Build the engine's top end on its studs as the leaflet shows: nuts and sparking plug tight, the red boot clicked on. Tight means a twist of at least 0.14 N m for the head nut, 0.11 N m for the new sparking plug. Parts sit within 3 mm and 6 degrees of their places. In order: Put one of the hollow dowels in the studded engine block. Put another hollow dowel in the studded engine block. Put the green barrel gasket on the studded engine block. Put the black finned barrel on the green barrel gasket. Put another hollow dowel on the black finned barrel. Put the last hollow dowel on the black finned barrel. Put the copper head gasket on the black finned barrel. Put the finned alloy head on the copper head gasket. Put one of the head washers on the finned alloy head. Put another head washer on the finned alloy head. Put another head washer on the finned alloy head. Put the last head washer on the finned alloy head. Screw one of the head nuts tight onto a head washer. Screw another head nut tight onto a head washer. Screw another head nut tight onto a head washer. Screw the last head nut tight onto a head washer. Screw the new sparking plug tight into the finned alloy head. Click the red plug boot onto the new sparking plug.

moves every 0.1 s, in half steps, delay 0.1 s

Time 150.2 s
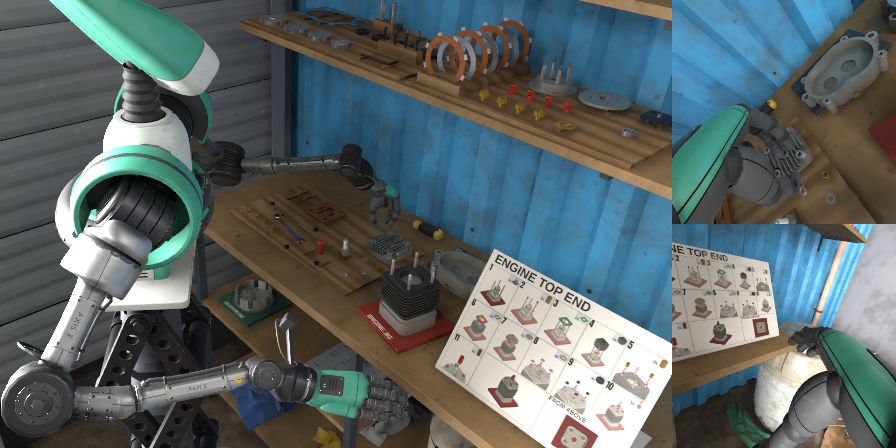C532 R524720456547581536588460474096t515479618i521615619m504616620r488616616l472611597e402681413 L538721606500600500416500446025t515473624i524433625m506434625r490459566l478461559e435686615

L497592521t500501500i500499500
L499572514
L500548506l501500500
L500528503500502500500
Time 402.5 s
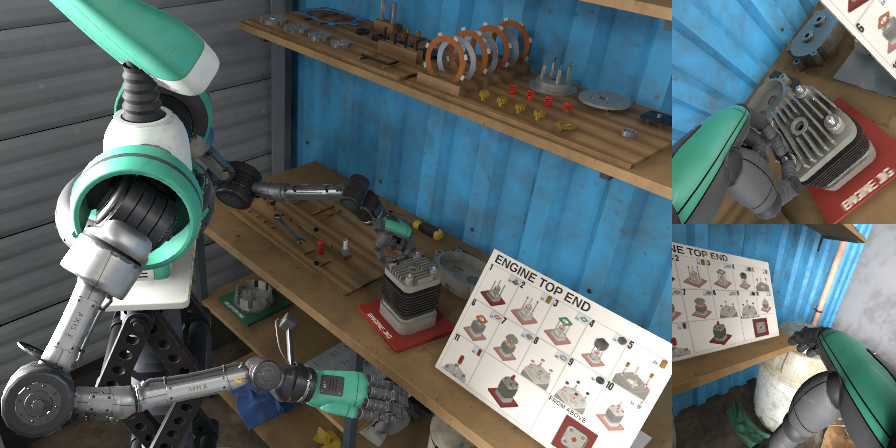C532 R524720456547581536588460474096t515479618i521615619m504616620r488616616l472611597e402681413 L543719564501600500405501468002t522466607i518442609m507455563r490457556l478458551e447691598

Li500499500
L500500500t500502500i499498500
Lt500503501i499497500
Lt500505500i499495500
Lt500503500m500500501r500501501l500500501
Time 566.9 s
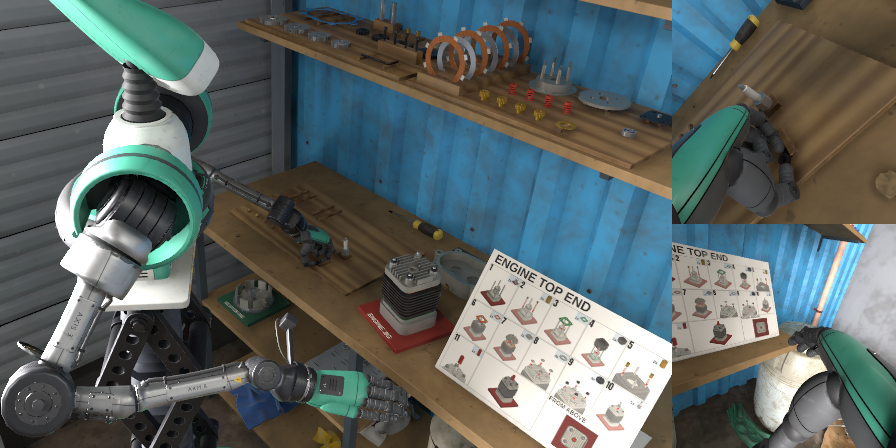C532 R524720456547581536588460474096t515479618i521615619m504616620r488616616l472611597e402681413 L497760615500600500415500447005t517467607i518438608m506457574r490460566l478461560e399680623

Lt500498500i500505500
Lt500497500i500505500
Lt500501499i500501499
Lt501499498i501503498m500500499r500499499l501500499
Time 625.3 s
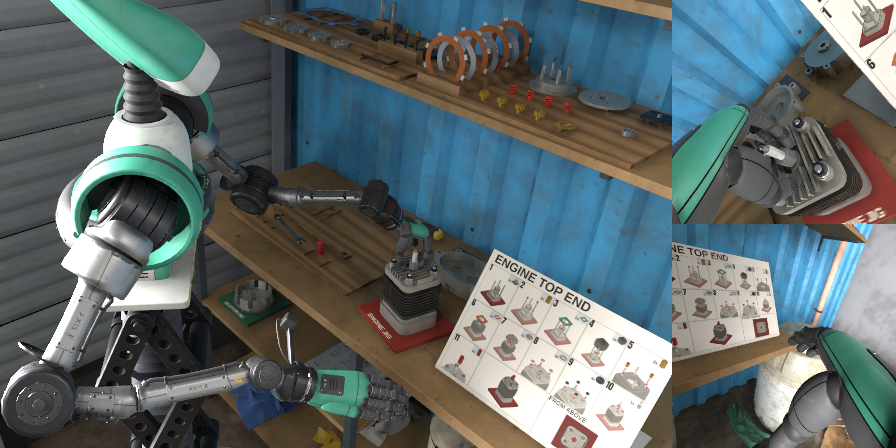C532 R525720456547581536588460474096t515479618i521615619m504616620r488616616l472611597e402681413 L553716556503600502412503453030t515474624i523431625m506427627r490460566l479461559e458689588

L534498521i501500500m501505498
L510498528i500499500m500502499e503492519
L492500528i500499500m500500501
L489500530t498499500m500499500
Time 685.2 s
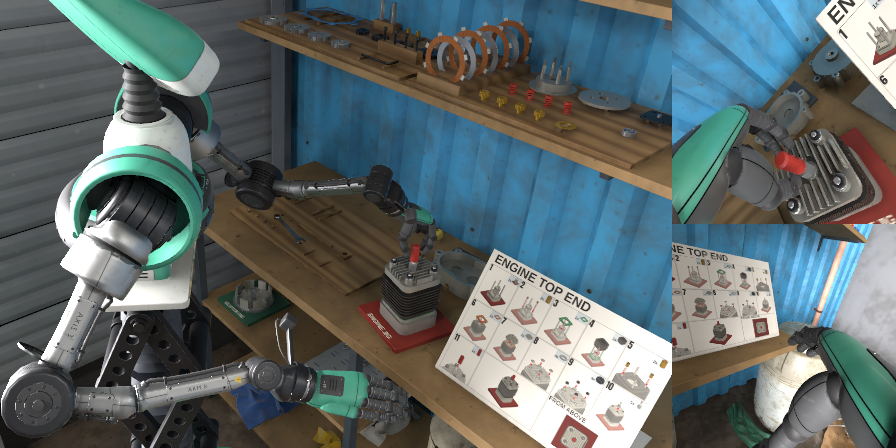C532 R524720456547581536588460474096t515479618i521615619m504616620r488616616l472611597e402681413 L554707559503600503412504453034t515478624i524428625m506430625r490458559l478460553e461686589

Lr500502504l500500502
Ll500500502
hold
Lr500499501l500500502
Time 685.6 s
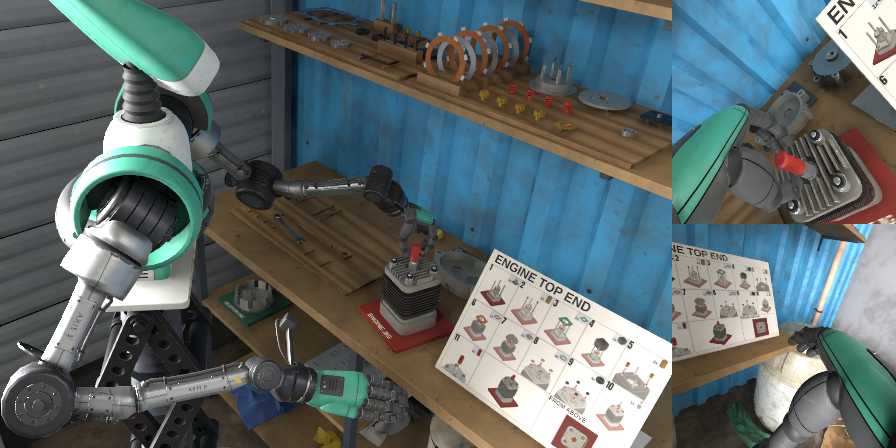C532 R524720456547581536588460474096t515479618i521615619m504616620r488616616l472611597e402681413 L554707559503600503412504453036t515478624i524428625m506428625r490461565l478461558e461686589

Lr500499501
hold
Ll501500501
hold
L500494500
L500470500
L500446500t500504501i500497500m500496500
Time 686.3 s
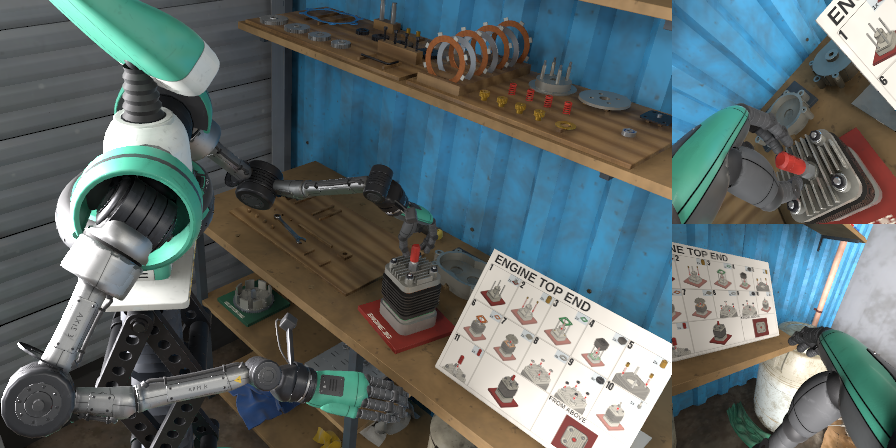C532 R524720456547581536588460474096t515479618i521615619m504616620r488616616l472611597e402681413 L554707559503600503412504453036t515478624i524428625m506428625r490460566l479461560e461686589

L496452498t500507501i500493500m500493500
L489468499
L470474499t500504500
L449470499
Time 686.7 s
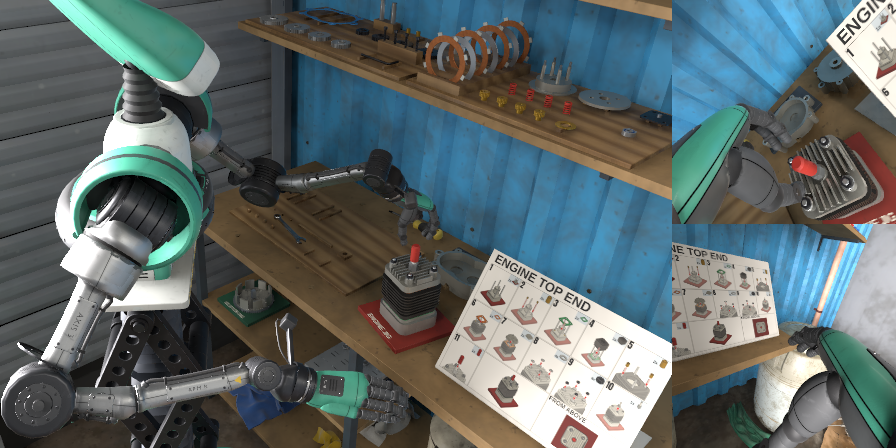C532 R524720456547581536588460474096t515479618i521615619m504616620r488616616l472611597e402681413 L552697559503600503412504453048t515484625i524421625m506421625r490460566l479461560e463684589

L432470497
L429474497
L442484497
L461490497
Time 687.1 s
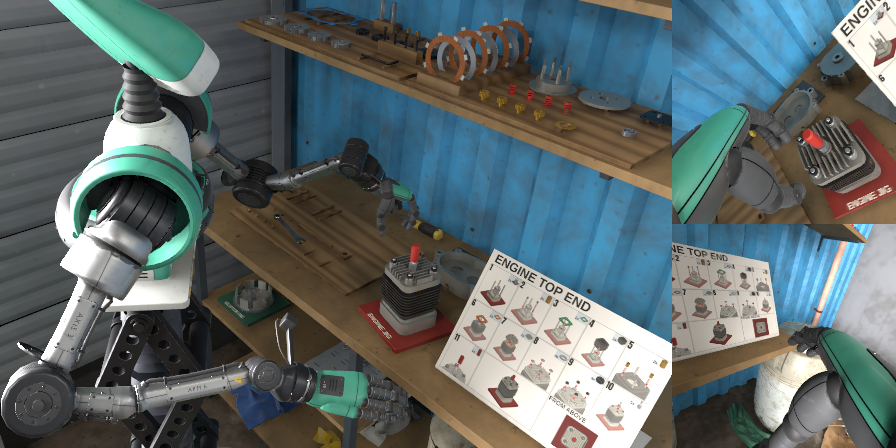C532 R524720456547581536588460474096t515479618i521615619m504616620r488616616l472611597e402681412 L539692559504600503412505453050t515486625i524421625m506421625r490460566l479461560e458687592

L480496498
hold
hold
hold
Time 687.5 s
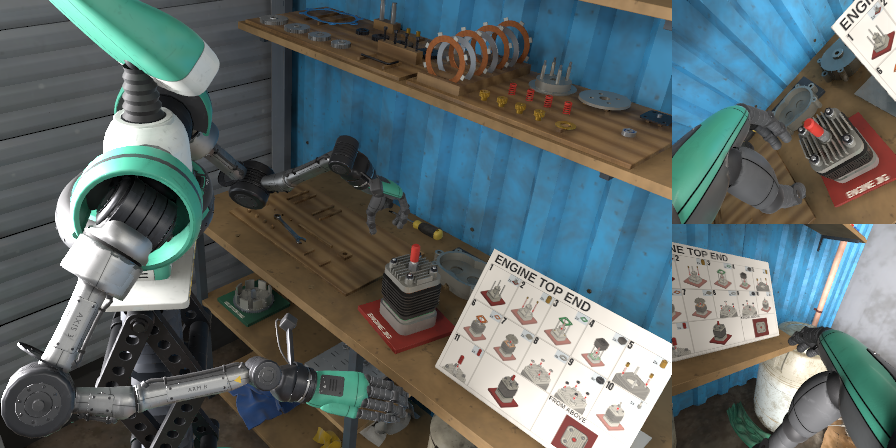C532 R524720456547581536588460474096t515479618i521615619m504616620r488616616l472611597e402681412 L535691558503600503412504453050t515486625i524421625m506421625r490460566l479461560e456688593

hold
hold
hold
hold
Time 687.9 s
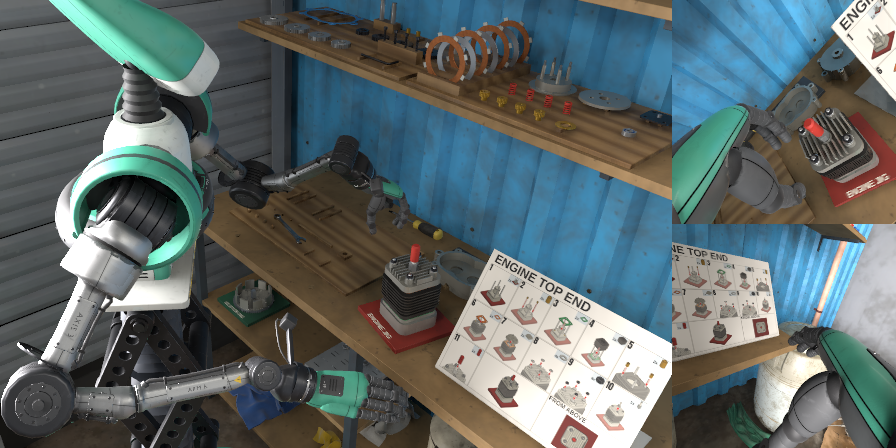C532 R524720456547581536588460474096t515479618i521615619m504616620r488616616l472611597e402681413 L535691558503600503412504453050t515486625i524421625m506421625r490460566l479461560e456688593

hold
hold
hold
hold
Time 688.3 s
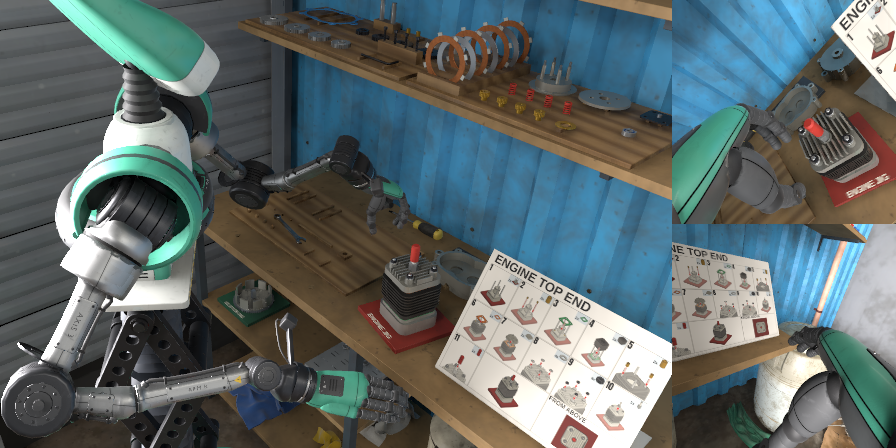C532 R524720456547581536588460474096t515479618i521615619m504616620r488616616l472611597e402681413 L535691558503600503412504453050t515486625i524421625m506421625r490460566l479461560e456688593

done
